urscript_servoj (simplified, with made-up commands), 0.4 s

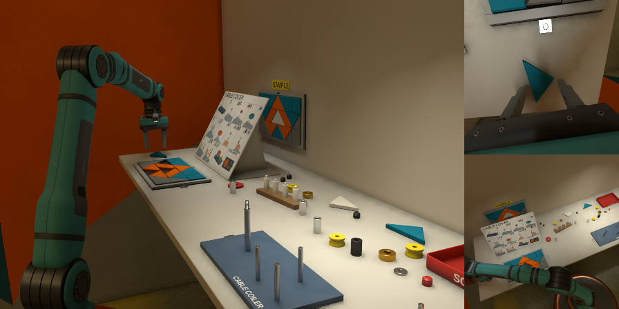R joints -39 19 87 0 73 -39, 669 489 46, 0 0 -100, -98 22 0, 64. Camera -245 -1052 389, 64 74 -22, 75 -66 -3
servoj([-0.6776, 0.3361, 1.5229, -0.0018, 1.2818, -0.6735])
rq_move(107)

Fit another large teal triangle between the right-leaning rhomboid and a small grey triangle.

servoj([-0.6766, 0.3393, 1.5340, 0.0012, 1.2646, -0.6757])
